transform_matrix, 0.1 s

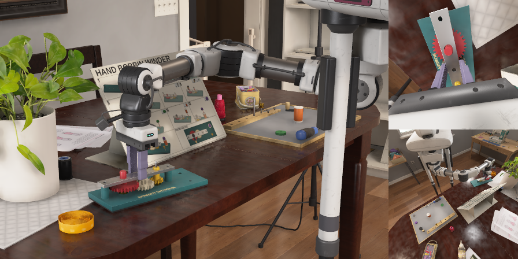R 278 595 61, 2 1 -100, 96 29 2, 30. Base. Camera -1139 999 583, 90 -35 -27, -37 -93 -1
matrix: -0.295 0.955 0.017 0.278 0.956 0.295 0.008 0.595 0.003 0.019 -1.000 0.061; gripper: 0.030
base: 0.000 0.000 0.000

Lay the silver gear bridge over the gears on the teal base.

matrix: -0.295 0.955 0.018 0.278 0.956 0.294 0.007 0.595 0.002 0.019 -1.000 0.061; gripper: 0.045
